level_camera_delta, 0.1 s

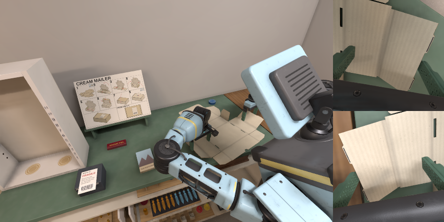R 498 694 859, -2 100 -1, -85 -2 -52, 110. L 135 695 637, 1 100 0, -85 1 -52, 110. Base. Camera 753, -5 58 81, 100 8 0

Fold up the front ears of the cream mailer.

R478485487498499503500 L522485513502501498500 B500500500
